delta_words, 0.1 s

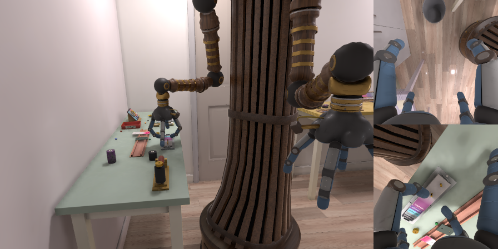R -133 398 1158, 0 100 1, -100 0 1, 49, tips 0 -34 163, 146 0 158, 0 34 163, -146 0 158. L 353 299 494, 0 100 0, -74 0 67, 195, tips 0 110 179, 110 0 179, 0 -110 179, -110 0 179. Base. Camera 445, -1 27 96, 100 4 0

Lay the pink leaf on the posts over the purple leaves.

R left 23 up 9 away 26 cw 12 open 1t500500500i499500500m500500500r500500500 L right 0 B500500500
